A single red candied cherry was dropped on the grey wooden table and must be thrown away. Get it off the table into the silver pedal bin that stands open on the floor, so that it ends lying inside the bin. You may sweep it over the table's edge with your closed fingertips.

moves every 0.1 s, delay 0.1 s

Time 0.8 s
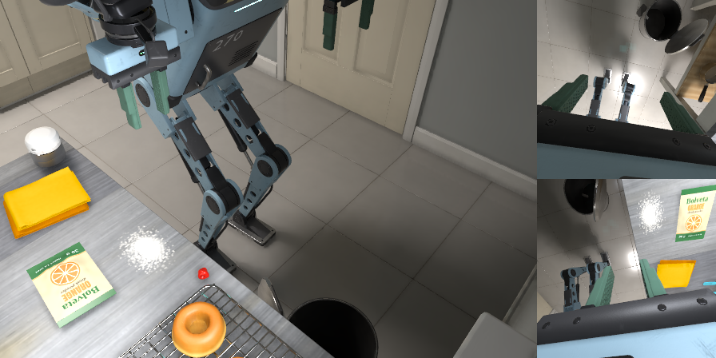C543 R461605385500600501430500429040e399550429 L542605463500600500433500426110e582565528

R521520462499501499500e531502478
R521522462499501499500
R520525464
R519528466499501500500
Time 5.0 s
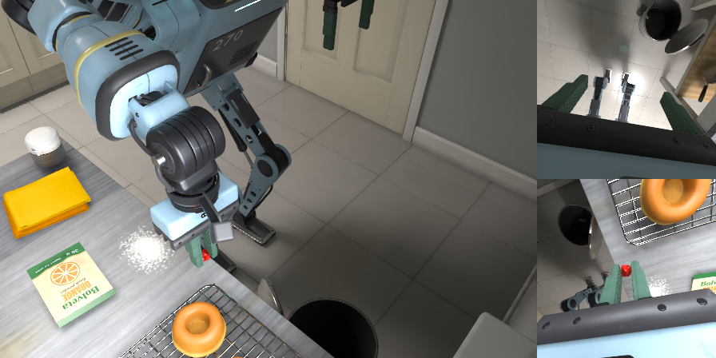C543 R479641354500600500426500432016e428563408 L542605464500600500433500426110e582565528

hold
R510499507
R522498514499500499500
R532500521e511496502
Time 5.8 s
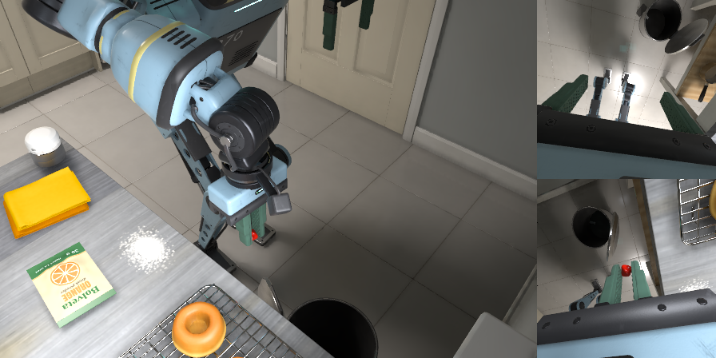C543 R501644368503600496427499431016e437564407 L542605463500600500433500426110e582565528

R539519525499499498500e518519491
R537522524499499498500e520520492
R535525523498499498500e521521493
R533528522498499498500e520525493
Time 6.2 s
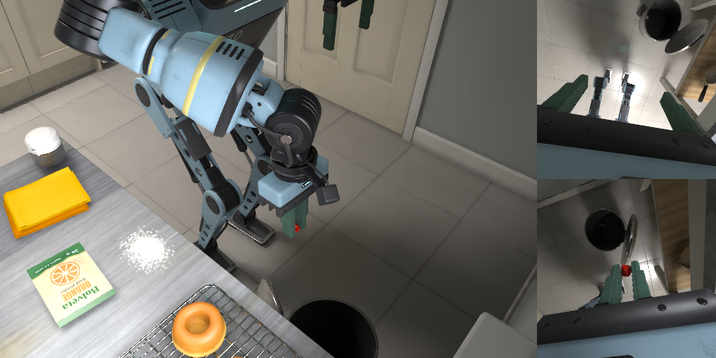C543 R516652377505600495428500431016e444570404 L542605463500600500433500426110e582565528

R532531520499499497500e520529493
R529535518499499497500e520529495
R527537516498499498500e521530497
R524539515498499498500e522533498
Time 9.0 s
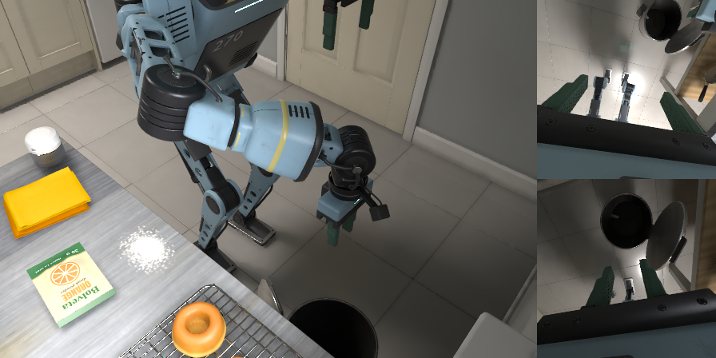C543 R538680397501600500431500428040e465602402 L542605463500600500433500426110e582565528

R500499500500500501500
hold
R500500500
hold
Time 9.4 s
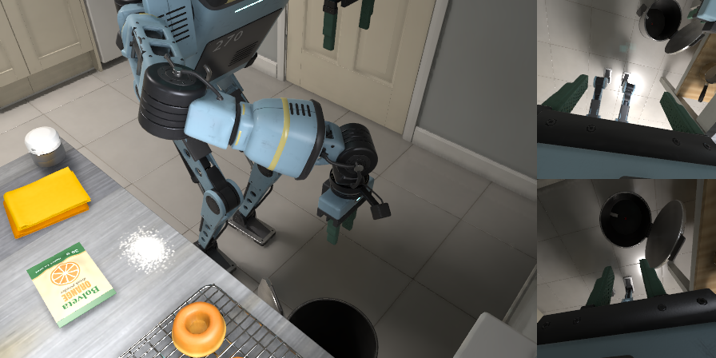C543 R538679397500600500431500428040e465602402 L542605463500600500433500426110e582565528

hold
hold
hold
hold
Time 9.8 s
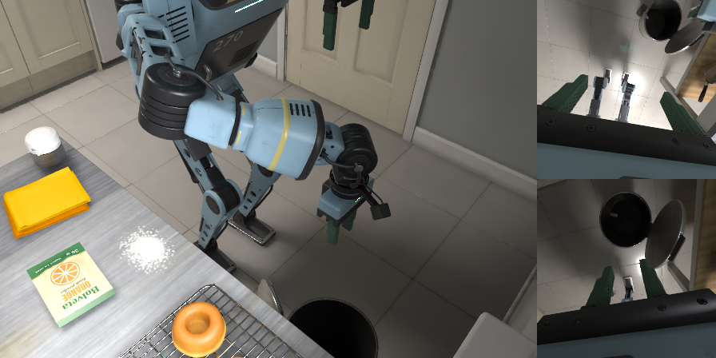C543 R538680397500600500431500428040e465602402 L542605463500600500433500426110e582565528

hold
hold
hold
hold
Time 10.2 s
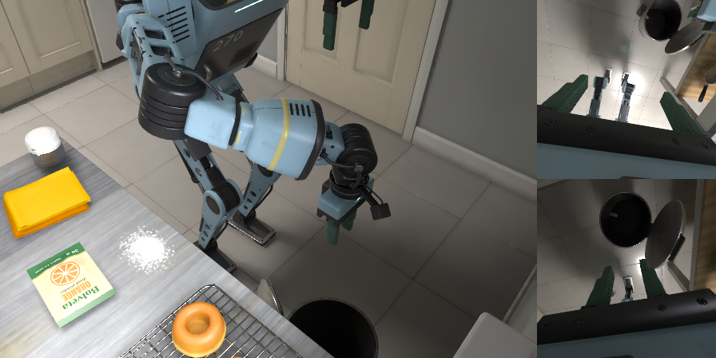C543 R538680397500600500431500428040e465602402 L542605463500600500433500426110e582565528

done
